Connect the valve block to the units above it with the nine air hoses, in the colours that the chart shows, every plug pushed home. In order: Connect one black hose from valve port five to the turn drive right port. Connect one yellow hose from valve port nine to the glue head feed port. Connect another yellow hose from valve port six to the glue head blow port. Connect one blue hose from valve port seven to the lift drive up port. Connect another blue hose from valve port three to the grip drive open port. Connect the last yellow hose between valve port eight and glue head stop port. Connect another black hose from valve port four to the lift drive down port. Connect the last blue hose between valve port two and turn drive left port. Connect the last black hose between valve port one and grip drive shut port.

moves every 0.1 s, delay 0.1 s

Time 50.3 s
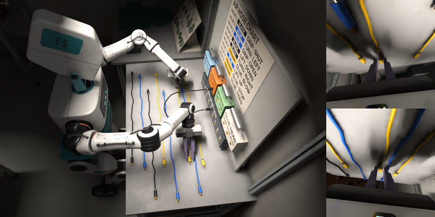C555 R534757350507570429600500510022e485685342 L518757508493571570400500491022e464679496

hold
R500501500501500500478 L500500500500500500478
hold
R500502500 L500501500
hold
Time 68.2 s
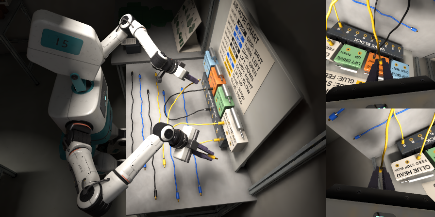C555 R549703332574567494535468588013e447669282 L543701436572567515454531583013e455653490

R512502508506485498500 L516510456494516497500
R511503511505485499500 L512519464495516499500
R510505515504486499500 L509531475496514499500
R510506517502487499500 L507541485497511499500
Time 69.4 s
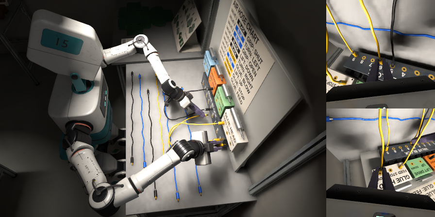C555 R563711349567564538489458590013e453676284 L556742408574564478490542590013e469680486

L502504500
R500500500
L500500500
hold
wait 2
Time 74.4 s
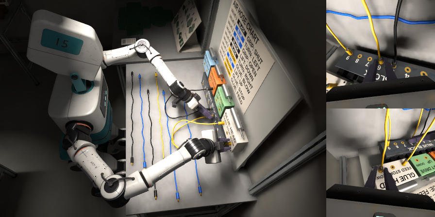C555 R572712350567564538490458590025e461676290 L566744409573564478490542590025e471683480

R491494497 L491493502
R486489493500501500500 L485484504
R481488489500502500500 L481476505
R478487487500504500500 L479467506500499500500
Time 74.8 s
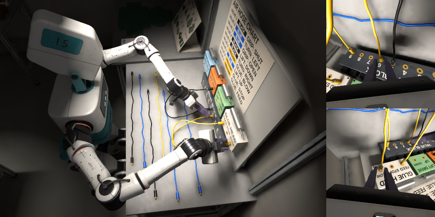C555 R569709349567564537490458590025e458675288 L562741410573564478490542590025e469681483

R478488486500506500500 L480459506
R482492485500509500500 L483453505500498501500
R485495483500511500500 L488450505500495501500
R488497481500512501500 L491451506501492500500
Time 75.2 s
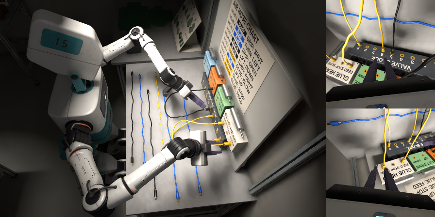C555 R559704341571564529500458591025e450674282 L553721412574564480487543590025e464670489

R491498480499513501500 L493455509501490500500
R497498479498514501500 L494465515502488501500e490476491
R501499478497515501500 L494476522503486501500
R504500478495516501500 L493487529504483502500
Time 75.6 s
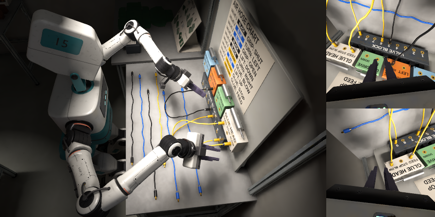C555 R556703332575565513519459589025e446674280 L550703418576565494473540587025e460660487

R506500478494516502500e508485511 L493495535505482502500
R505499478495517502500 L494499537505482502500
R502499479495517502500 L494500537505482503500
R501500480495517503500 L494500536505482504500
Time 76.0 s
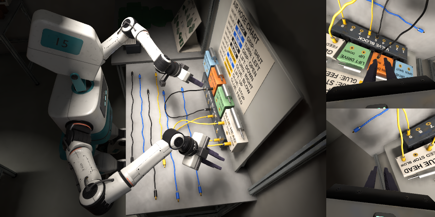C555 R558703324574566492539466585025e449668284 L547701431573567515452535581025e458654484

R500501481495517504497 L495501535505481504497
R500502483495517504500 L495502533505481504500
R500503484495517504500 L495503532505482504500
R500506486496517504500 L495507530504482504500
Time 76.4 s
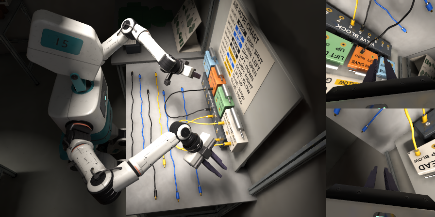C555 R558703314564569466564475573025e455664291 L544701448559569542427525564022e458653480

R499510488496517504500 L495511528503482504500
R496516490496517504500 L494517525503482505500
R492522492496517504500 L492523523503482505500
R488528495497517505500 L489529519503482505500
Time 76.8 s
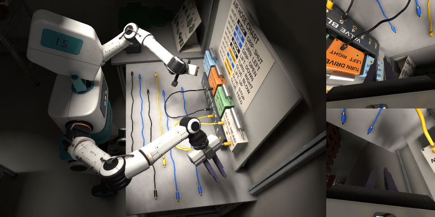C555 R557709309549570447582484554022e462662300 L541707460540570559411516542022e461656475

R485533497498517505500 L485534517502482505500
R483538499498517505500e518509520 L484540514502482505500
R482542502498517505500 L484544511501482506500
R484544505498516505500 L486547507501483506500
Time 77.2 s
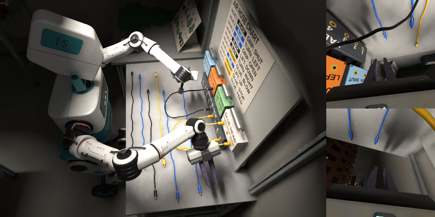C555 R551722308530571436593491534022e470665309 L536721466520571568402509519022e467665470

R485545505499515505500 L489547505501484505500
R488541505500512504500 L492543503500487504500
R491535505500508503500 L495536502500491502500
R495524504500504502500 L498524501500496501500
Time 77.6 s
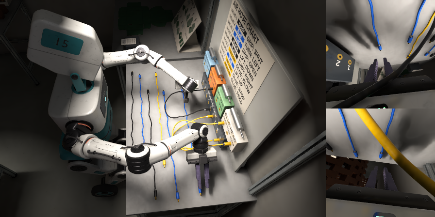C555 R545741310510571430599498513022e478674317 L531741469497571571400501496022e472680464

R498514501 L500514500
L500506499500500500500
R500502500500500500500
hold
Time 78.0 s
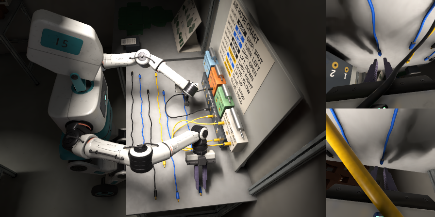C555 R544748311506571429600500509022e480678319 L530748469494571571400500491022e473685462

hold
R501506501 L500508500
R501514501 L500516500
R501517501 L501519500
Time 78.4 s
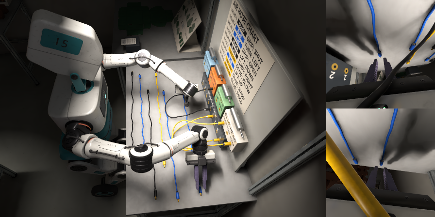C555 R544750311506571429600500509022e480679319 L530751469494571570400500491022e473686462

R500516500 L500516500
R500513500 L500512500
R500509500 L500509500
R500505500 L500505500
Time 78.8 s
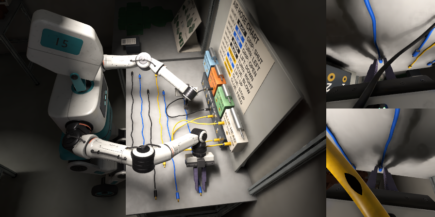C555 R544756311506571429600500509022e481682320 L530757469494571571400500491022e473690461

hold
hold
R500501500500500500478 L500502500500500500478
hold
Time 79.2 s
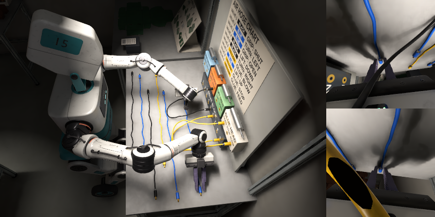C555 R544757311506571429600500509022e481683320 L530757469494571571400500491022e473690461

hold
hold
hold
hold
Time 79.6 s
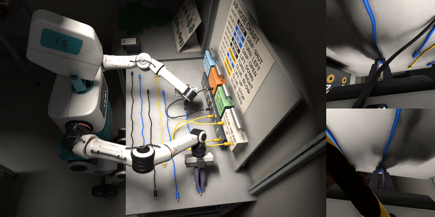C555 R544757311507571430600500509013e481683320 L530757469494570571400500491013e473691461

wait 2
R501497500 L501498500
R500492501 L500493499
R496483502500499500500 L496483498500502500500
R490477502500497500500 L490475497500503500500
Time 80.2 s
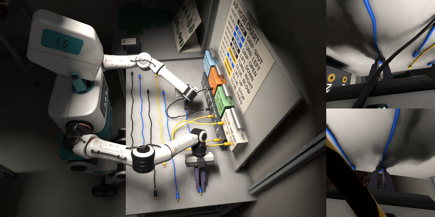C555 R544756312507571429600500509013e481682320 L530756469494571571400500492013e473689461

R481472502500493500500 L480471496500506500500
R474470502500490501500 L471470496500509501500e490461528
R466470502500488501500 L464470496500511501500e484455527
R462472501500486501500 L459471496500512501500e480454523
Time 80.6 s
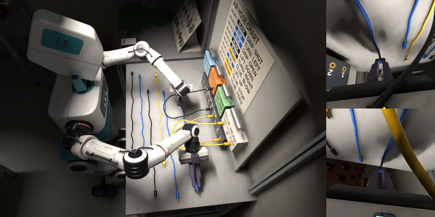C555 R536744313514570431598499520013e475672311 L522744467502570571400501502013e471676471

R461473500500486501500 L457472497500512501500e478459522
R463472501500486501500 L459472497500512501500e474459516
R473472505500486500500 L470472497500512500500e475464512
R485471508500486499500 L483470496500512499500e478473512
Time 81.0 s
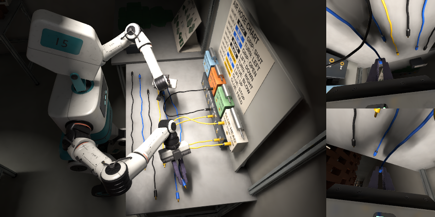C555 R522734313528571435592499539013e460665296 L507733465514571569402501519013e460656480

R503469515501486498500 L503469495499513498500
R519468521503486497500 L519469493498513497500
R529469528504486496500e498488507 L530469491497514495500
R533470532504485495500e501488510 L535469489497515494500
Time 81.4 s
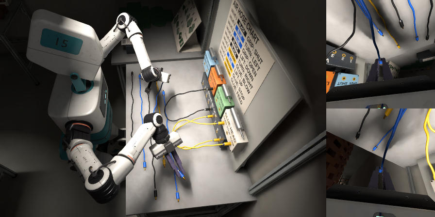C555 R518720318543571444581496558013e453661291 L503720463530571564408504539013e452647485

R534471535504484494500e503491509 L537471486497515494500
R534474538505483494500 L537475483496516494500
R532480541506483495500 L536480481496516494500
R530485544506483496500 L534485479495517494500
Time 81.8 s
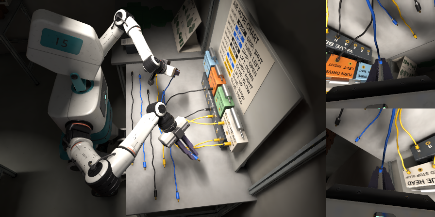C555 R534706335561570463563485576013e455657296 L520706457551570550421515560013e450646488

R527491546507482496500 L531491476494517494500e504510511
R524495548507482496500 L529495474494517494500
R520498549507482496500 L526498472494517495500
R517500549508482497500e509506506 L523499471493517496500
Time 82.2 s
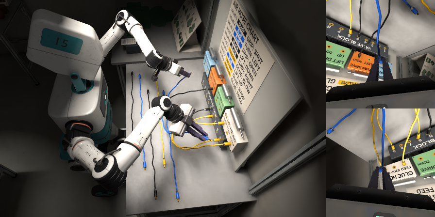C555 R546701355571569487540475588013e459657300 L534701447567568529440526576013e451649492

R513501549508482497500e509506506 L520500470493517496500
R510502549508483498500e510508506 L518500470493517496500
R508509543507484499500e510512504 L515501471494516497500
R506518535506484499500e510515501 L512503474495514498500
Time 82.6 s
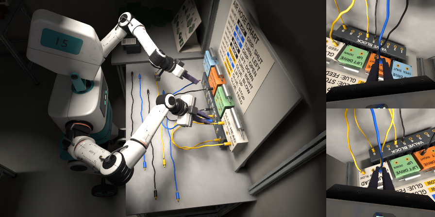C555 R552701377574566514516464592013e464660303 L543701434575566505463537585013e453654495

R504530525504486499500 L511504477496512499500
R503540516502489500500 L511506480498510499500
R504548510501491500500 L510510481499508500500
R504550508501494500500 L511511481499507500500
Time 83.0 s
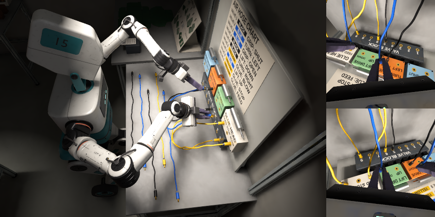C555 R554711388570564531498459591013e468667303 L548702425576564488478542588013e456659495

R503549508501497500500 L511513481500506500500
R503545509500498500500 L510514482500505500500
R504538509e510515509 L509513485500504500500
R505530508 L508511488
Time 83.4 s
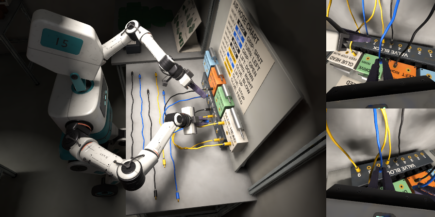C555 R556734393567564537490458590013e473678304 L553708415574565480488542590013e461663491

R505520505 L506507492500501499500
R504511502 L504504496
R502504501 L502502499
hold
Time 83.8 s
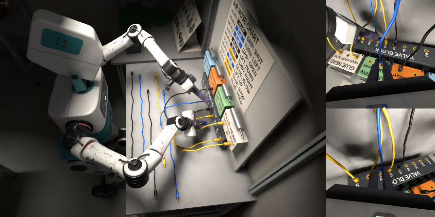C555 R558744395567564537490458590013e476682308 L556712412574564478490542590013e463666488

hold
hold
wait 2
R506500500 L506499501
R511500500500501500500 L512499501
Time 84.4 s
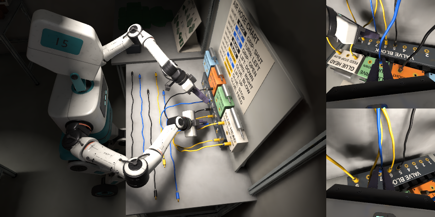C555 R558744395567564537490458590013e476682308 L556712412574564478490542590013e463666487

R512500501 L512500501499500501500
R510500501 L510500501
R509499501 L508500501
R509500501 L509500500
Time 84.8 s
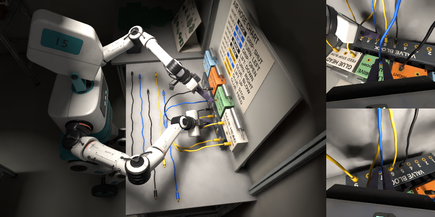C555 R563744396567564537491458590013e477682310 L562712412573565478490543590013e465667486

R510499501 L510499501
R512499501 L512499502
R514498500 L514498503500500499500
R516497500 L515498503
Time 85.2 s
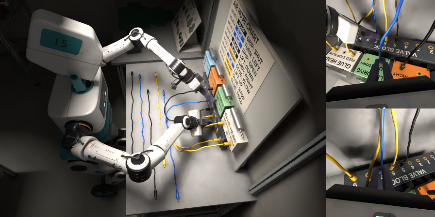C555 R565744396567565537491458590013e478682312 L564712412572565477490542590013e466669484

R519496500 L519497503
R519497500 L520497504
R518496499 L518496504
R517496499 L517496504
